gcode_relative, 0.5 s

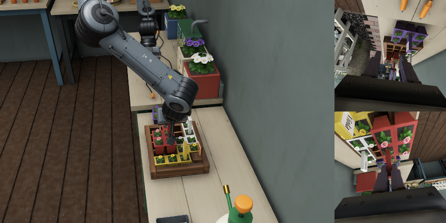R 285 -376 959, -17 62 -77, -97 -26 1, 11. L 173 -107 978, 13 -66 -74, 98 19 0, 44. Camera 383 -1245 1669, -9 79 -61, 99 12 0

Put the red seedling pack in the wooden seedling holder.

T1 G91 G1 X0.4 Y0.1 Z-37.7 A0.0 B0.0 C0.0 S10.2
